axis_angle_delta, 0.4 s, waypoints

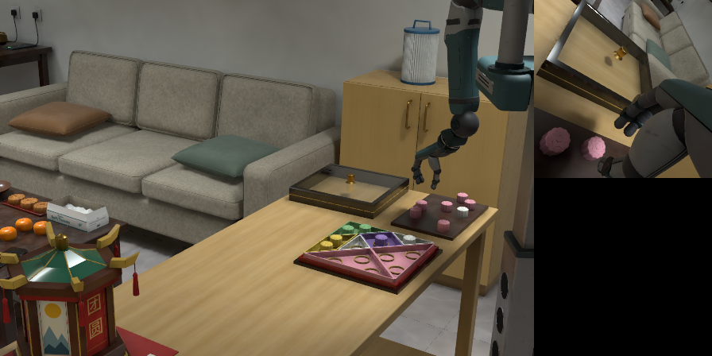R 410 247 109, 6 -4 -100, 78 63 2, 39, tips 15 20 124, 21 73 125, 4 74 125. Base. Camera -1663 601 834, 94 5 -33, 6 -100 1

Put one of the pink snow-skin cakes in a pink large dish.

position: 1.2 -6.8 -3.0; rotation: 0.03 0.15 -0.99 10.9; gripper: 3.9; thumb: 0.0 0.0 0.0; index: 0.0 0.0 0.0; middle: 0.0 0.0 0.0
base: 0.0 0.0 0.0
